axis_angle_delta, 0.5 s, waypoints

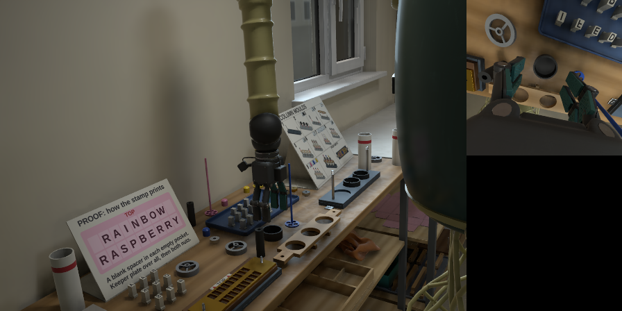R 534 -241 84, 0 0 -100, -22 -98 0, 77. Camera 140 784 558, 42 -87 -27, -91 -41 -8

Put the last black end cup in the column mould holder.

position: 0.0 -0.1 -3.7; rotation: 0.23 -0.85 0.47 0.4
